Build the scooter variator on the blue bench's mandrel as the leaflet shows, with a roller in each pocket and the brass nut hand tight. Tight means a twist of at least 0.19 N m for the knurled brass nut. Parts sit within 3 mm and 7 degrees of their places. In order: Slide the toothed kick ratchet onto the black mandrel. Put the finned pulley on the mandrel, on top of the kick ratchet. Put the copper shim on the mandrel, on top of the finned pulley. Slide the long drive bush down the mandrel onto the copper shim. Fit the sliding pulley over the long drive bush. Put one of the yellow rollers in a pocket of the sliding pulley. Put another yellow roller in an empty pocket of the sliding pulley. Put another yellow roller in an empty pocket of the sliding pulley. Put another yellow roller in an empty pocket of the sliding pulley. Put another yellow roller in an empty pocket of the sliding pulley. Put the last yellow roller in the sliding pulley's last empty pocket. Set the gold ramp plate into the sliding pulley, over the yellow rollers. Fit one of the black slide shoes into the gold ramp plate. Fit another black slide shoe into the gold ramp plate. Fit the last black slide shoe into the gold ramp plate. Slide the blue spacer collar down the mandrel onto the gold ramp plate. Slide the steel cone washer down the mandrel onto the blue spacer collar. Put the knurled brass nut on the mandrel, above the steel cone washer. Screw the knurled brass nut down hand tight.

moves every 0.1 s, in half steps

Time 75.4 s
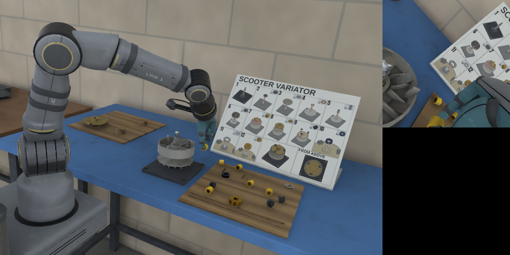C519 R519585465501600500548499588003t513528604i513550605m505537555e435521419

R434496533499492504500m500500498
R444500530
R453500522
R465518516m500501499
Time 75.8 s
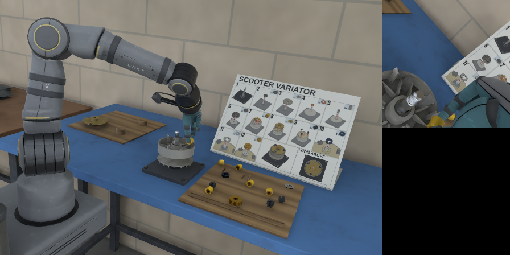C519 R509584470500600500545500589003t513528604i513550605m505537554e424521441

R480530510500498500500
R490528505
hold
hold
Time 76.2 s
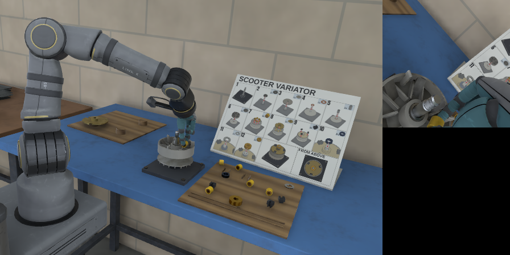C519 R506588471500600500544500590003t513528604i513550605m505538553e422521442

hold
hold
R503504499500504500500e499502510
R503508499500506500500
R501516498
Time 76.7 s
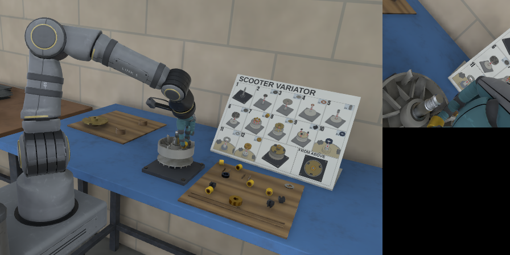C519 R506588471500600500545500590003t513528604i513550605m505538553e422521443

R500520500500504500500
R500518500
hold
hold
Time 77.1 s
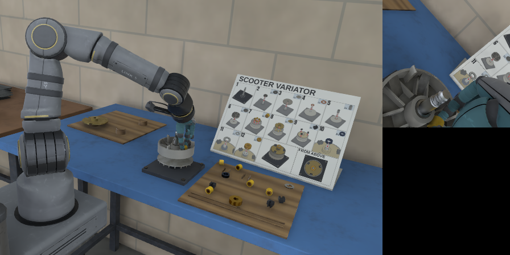C519 R506591471500600500547500588003t513528604i513550605m505538553e422521443

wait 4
R502502501
R504502501
Rt502510497
hold
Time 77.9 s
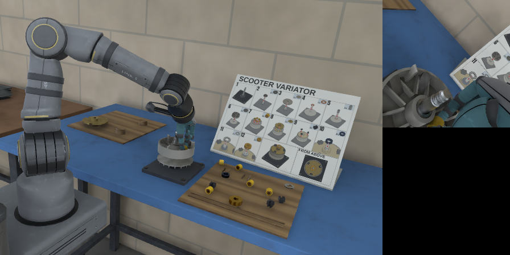C519 R506592471500600500547500589003t513528604i513550605m505538553e423521443

hold
hold
hold
Rt501505499i501496499
